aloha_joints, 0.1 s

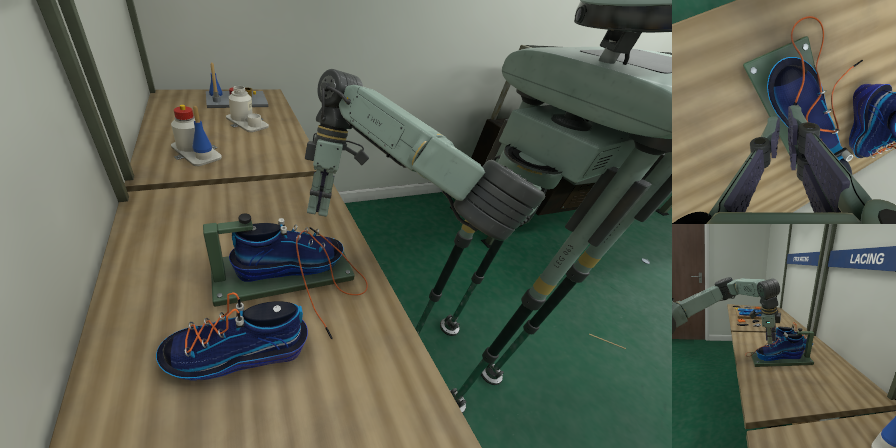R joints -28 113 76 105 80 107 134, 674 -171 141, 24 22 -94, 50 80 32, 10. Torso joints 603. Base. Camera 960 341 577, -43 -64 -64, -87 48 10
[-0.484, 1.971, 1.332, 1.839, 1.405, 1.862, 2.346, 0.08, 0.603, 0.000, 0.000, 0.000]

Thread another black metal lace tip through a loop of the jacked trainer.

[-0.420, 2.022, 1.401, 1.893, 1.506, 1.896, 2.558, 0.08, 0.603, 0.000, 0.000, 0.000]
